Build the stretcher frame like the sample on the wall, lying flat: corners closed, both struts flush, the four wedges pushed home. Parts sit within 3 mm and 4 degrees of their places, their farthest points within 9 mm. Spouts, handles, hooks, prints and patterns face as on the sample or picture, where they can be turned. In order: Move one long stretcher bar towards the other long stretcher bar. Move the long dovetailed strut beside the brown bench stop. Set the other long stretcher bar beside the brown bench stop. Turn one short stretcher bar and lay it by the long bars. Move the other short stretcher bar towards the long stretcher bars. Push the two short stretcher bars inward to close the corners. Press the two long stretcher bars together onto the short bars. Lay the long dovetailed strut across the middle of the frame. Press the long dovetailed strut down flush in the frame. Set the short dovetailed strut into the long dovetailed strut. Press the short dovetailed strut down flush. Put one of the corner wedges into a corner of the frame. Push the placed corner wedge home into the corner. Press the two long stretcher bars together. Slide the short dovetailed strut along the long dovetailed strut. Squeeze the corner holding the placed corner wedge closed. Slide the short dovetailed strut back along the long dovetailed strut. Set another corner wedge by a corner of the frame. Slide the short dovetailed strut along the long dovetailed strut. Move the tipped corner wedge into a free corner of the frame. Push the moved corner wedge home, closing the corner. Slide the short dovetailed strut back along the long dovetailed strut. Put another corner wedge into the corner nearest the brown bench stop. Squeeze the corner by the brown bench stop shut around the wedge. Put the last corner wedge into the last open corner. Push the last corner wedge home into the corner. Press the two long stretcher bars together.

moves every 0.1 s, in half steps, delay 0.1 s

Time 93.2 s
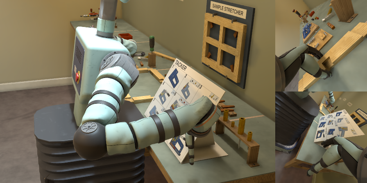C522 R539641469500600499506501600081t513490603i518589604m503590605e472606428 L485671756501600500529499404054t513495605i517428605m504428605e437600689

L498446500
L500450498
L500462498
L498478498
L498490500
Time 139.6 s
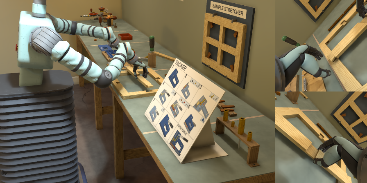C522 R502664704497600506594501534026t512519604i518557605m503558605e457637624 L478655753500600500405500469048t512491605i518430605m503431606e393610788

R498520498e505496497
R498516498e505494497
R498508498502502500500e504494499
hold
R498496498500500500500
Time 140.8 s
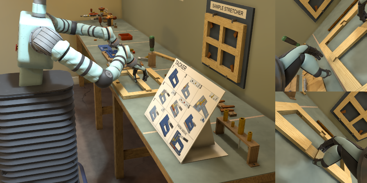C522 R502668704498600506596500529030t512517605i518559606m503559605e458637623 L478655753500600500405500469048t512491605i518430605m503431606e393609788

Rt500495500i500505500m500506500
Rt501490499i500510500m500510500
Rt501492500i500509500m501508500
hold
Rt500499500
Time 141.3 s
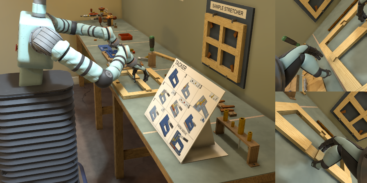C522 R502668704498600506596500529044t512510604i518567606m503568605e458637623 L478655753500600500405500469048t512491605i518430605m503431606e393609788

hold
Ri499501500
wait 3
R498494498
R501484494
R502474488 L501498496
R509478469498500500500 L510502487
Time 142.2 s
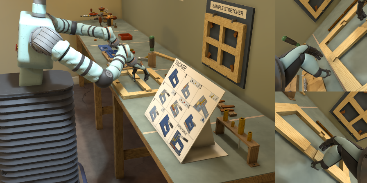C522 R502666703498600506596500529050t512508604i517571606m504570605e458637623 L478655753500600500405500469048t512491605i518430605m503431606e393609788

R516488448496498499500 L519508479m500499500
R520494434496498499500 L526512472
R523496427496498499500 L529514468t500501500i500499500
R521496428494498497500 L529514466
R520496434e508494449 L529514468
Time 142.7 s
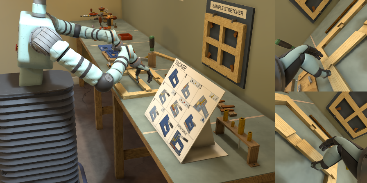C522 R507664688499600503595500531050t512508604i517571606m504570605e459638612 L484659747500600500405500469049t512491605i518430605m503430606e400613784

R516496448496500499500 L524512473
R510496463 L519510479
R505498481498500500500 L510504487500500500500
hold
L498496498
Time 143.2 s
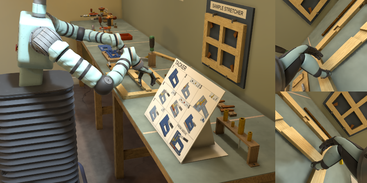C522 R511664677500600500595500531050t512508604i517571606m504570605e460637602 L490662741500600500405500469049t512492605i518430605m503430606e406617778

hold
hold
hold
R496504499t500502500 L498512500t501498500i500501500m500501500
R496512499t501507500i500496500m500498500 L496526501t501492500i500505500m500503500
R496516499t500503500i500498500 L496528501t500499500i500501500m500501500
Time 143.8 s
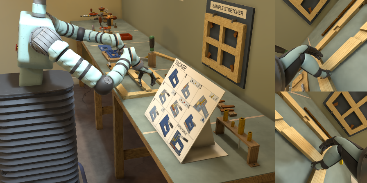C522 R511665677500600500595500531050t512508604i517571606m504570605e460637602 L490663741500600500405500469049t512491605i518430605m503430606e406618778

R496514499t500504500i500498500 L496522499t500492499i500505499m500504499
R498508498t500499500m500499500 L496512497t500502500i501500500m500501500
Rm500499500 Lt500502500i500499500
Li500499500m500499500
R498496500t500502500i500497500m500497500 Lt500497500i500503500m500503500
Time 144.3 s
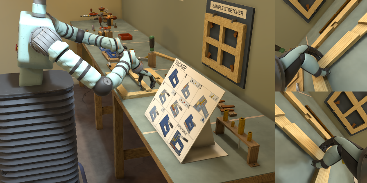C522 R510668677500600500595500531044t513512604i517568606m504568605e459638602 L489669742500600500405500469041t513486604i518433605m503433605e405621777

Rt500505500i500495500m500495500 Lt500495500i500505500m500505500
Rm500495500 Lt500495500i500505500m500505500
Rt500504500i500494500m500495500 Lt500495500i500505500m500505500
Rt500504500i500494500m500495500 Lt500496500i500505500m500505500
Ri500494500m500495500 Lt500496500i500504500m500505500
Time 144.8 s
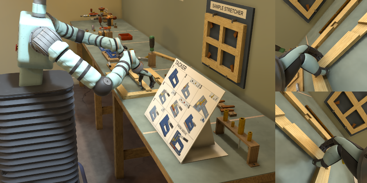C522 R510668677500600500595500531033t513516604i517562606m504562605e459638602 L489669741500600500405500469031t513483605i518439605m503439605e405621777

Rt500504500i500494500m500495500 Lt500501500i500499500m500501500
Rt500503499i500497499m500499499 Lt500492498i500504499m500502499
Rt501511498i500493498m500497499 Lt501484496i500509498m500505498
Rt501519495i500489496m500495498 Lt502479494i499513497m500507497
Rt501521494i500487496m500494498 Lt502481495
Ri500486496m500493498 Lt502480495i499513497m501508498
Li500512497
Lt502480494
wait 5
R498492500 L498492498
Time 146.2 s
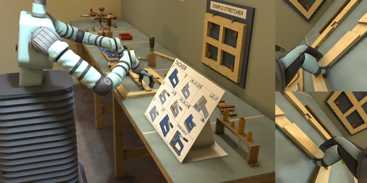C522 R510668677500600500595500531027t513519604i518558605m504558605e459638602 L489669742500600500405500469027t513481604i518442605m504441605e405621777

R498488500502498500500 L500486498
R498488498 L500486500
R498488498 L498488498
L498490498502500500500
hold
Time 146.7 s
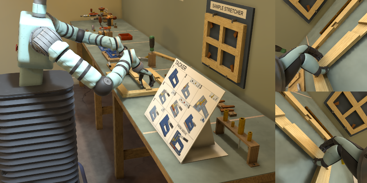C522 R511667677500600501595500532027t513519604i518558605m503559605e459638602 L490667742500600500405500469027t513480604i518441605m504441606e406620778

R498496500
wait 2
R498494498
R498492498 L498494498
R498492500 L498492500
R498492500 L498492500
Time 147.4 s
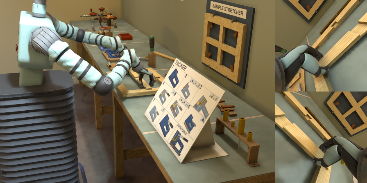C522 R511666677500600501595500532027t513519604i518558605m503559605e459638602 L490667742500600501405500469027t513480604i518441605m504441606e406620777

R498494498 L500492498
L501494496
R500496498
L500496498
R498494498
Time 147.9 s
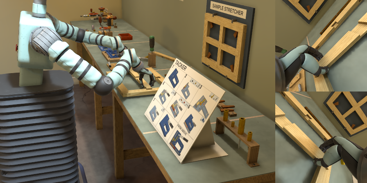C522 R511666677500600501595500532027t513519604i518558605m503559605e459637602 L490666741500600501405500469027t513480604i518441605m504441606e406619777

Rt502520495i499486496
L498496498
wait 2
R500498500
R500500498 L498498498
R500502498502500500500 L500500498
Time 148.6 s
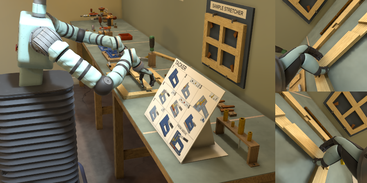C522 R511666677500600501595500532027t513519604i518558605m503558605e460637602 L490666741500600501405500469027t513480604i518441605m504441606e407619777

L500500498502500500500
hold
L498496500
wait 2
R496496499
R496498499 L496498499
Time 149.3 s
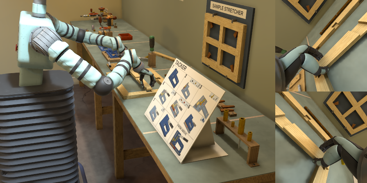C522 R512667677500600501595500532027t513519604i518558605m503558605e459637602 L490667741499600502405500469027t513480604i518441605m504441606e407620777

R496502499 L496502499
R498506500 L498504500
R498506500 L498506500
R498508500 L498508498
R498508500 L498508498
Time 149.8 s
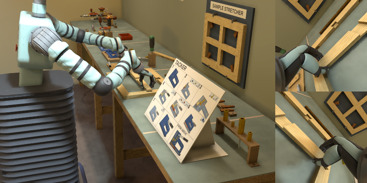C522 R511668677500600501595500532027t513519604i518558605m503558605e459638602 L490668741500600502405500469027t513480604i518441605m504441606e407620777

R498506500 L498508500
R498504500
hold
hold
R498504500t502524492i499484495m501492497 L498504500t503477493i499515496m500509497
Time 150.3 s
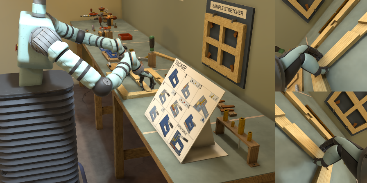C522 R511670677500600501595500532027t513519604i518558605m503558605e458638602 L490670741500600502405500469027t513480604i518441605m504441606e406621776

R498508500t503528490i499481494m501490497 L498510500t504473490i499517494m500511496
R498508498 L498510498t504472490i499518494
R498508500t503528490 L498508498
R498508500i500480493m500490496 L498508500
R498510500 L498510500
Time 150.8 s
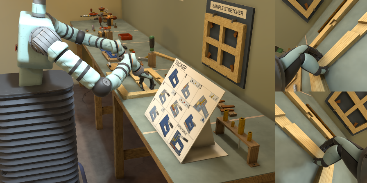C522 R511672677500600501595500532026t513520604i517558605m504558605e458639602 L490672741500600502405500469026t513480604i518442605m504441605e406622776

hold
hold
R500504500 L498506500
R500500500t502522493i500485496m500493498 L498502500t503479493i500514496m500508497
Rt500508498i500495499m500497499 Lt501493498i500505499m500503499
Rt500499500i500501500m500501500 L498502500t500501500i500499500m500499500
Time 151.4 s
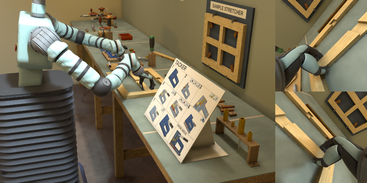C522 R511672677500600502595500532026t513519604i517558605m504558605e458639602 L490672741500600502405500469026t513480604i518442605m504441605e406622776

Ri500502500m500502500 Lt500501500
Rt500499500i500502500m500502500 Lt500501500i500498500m500498500
Rt500499500i500502500m500503500 L498498498t500501500i500498500m500498500
Rt500495500i500505500m500506500 Lt500506500i500494500m500494500
R496496497t500494500i500506500 Lt500507500i500494500
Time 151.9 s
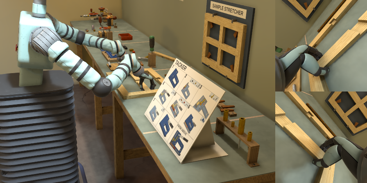C522 R511672677499600501595500532032t513516604i517560605m504561605e458639602 L490672742499600502405500469032t513483604i518439605m504439605e406622776

Rt500496500 Lt500505500i500496500
Rm499502500 Lt500501500
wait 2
Ri501500500
Rt500501500
R498494500 L498494500
R498480500 L498480500
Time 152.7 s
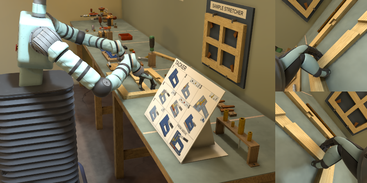C522 R511672677500600501595500532043t513511604i518566605m503567605e458639602 L490672741499600502405500469042t513488604i518434605m504433605e406622776

R498464500 L498464498
R498452498 L498452498
R498446498 L498446500
R500450498e518480505 L498450500
R498460500 L498460498e509476505
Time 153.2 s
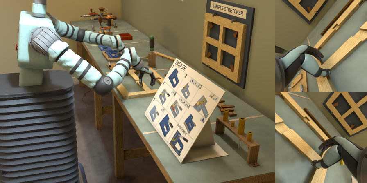C522 R511663677500600502595500532042t513512604i518566605m503567605e460637602 L490663742500600502405500469042t513488604i518434605m504433605e407618778

R498476500 L498478500
R498490498 L498490500
hold
hold
L503482508500498500500
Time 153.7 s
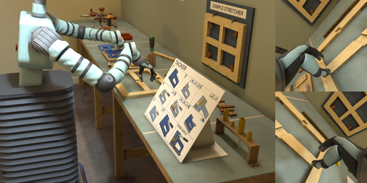C522 R511658677500600501595500532042t513512604i518566605m503567605e462635602 L490658742499600502405500469042t513488604i518434605m504433605e408615779

L509462524500496500500
L515442539500494500500
L517426549500492500500
L520418554500490500500
L522414556500490500500
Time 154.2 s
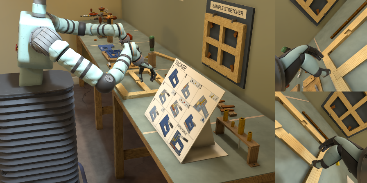C522 R511658677500600501595500532042t513512604i518566605m503567605e462635602 L493646749499600501407500465042t513488604i518434605m504433605e408608781

L522414556500490500500
L520412556500490498500
L520414556500490498500
L522414558500490500500
L522414558500490500500
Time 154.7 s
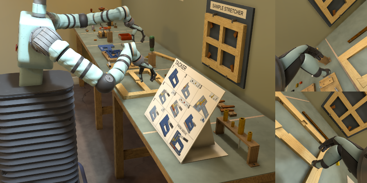C522 R511658677500600501595500532042t513512604i518566605m503567605e462635602 L500623765499600500410500456042t513488604i518434605m504433605e411596782

L522414556500490498500
L520412556502490498500
L520414554502490498500
L521418552502490498500
L517424549502490500500
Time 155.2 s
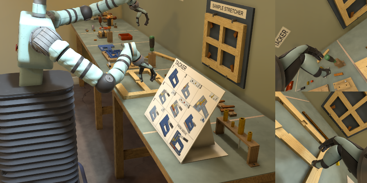C522 R511658677500600501595500532042t513512604i518566605m503567605e462635602 L507600782499600500415499448042t513488604i518434605m504433605e418583777

L513440536
L509458524502496498500
L502478510
R498496500
hold
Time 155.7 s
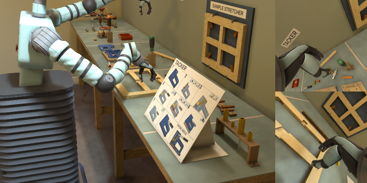C522 R511658677500600501595500532042t513512604i518566605m503567605e462635602 L511587791499600500418499443042t513488604i518434605m504433605e424573770

hold
hold
hold
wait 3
B502502500
B508508500
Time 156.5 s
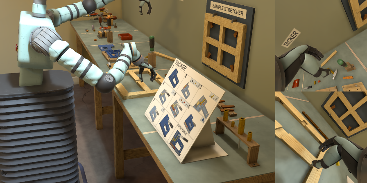C522 R511658677500600501595500532042t513512604i518566605m503567605e462635602 L511587791500600500418500443042t513488604i518434605m504433605e424573770

L498498500 B516516500
B524525500
B531532500
B537538499
B541542499
